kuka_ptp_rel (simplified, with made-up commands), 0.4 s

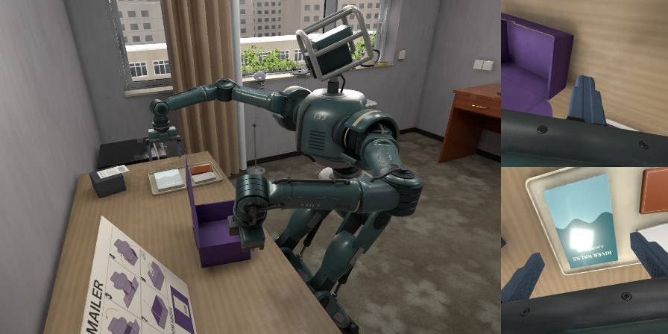R joints 109 46 -119 61 109 -81 -76, 574 -397 919, 4 1 -100, -100 5 -4, 110. L joints 94 58 -87 77 115 -92 9, 502 312 948, -8 -41 -91, 21 88 -42, 0. Torso joints 318. Base. Camera 719 863 1437, -35 -83 -43, -91 41 -4

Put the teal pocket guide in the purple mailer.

R: PTP_REL {A1 -1.78, A2 -1.08, A3 0.71, A4 -5.62, A5 -0.02, A6 -0.74, A7 -5.09}
L: PTP_REL {A1 -0.02, A2 -0.04, A3 -0.01, A4 -0.05, A5 -0.01, A6 0.00, A7 -0.02}
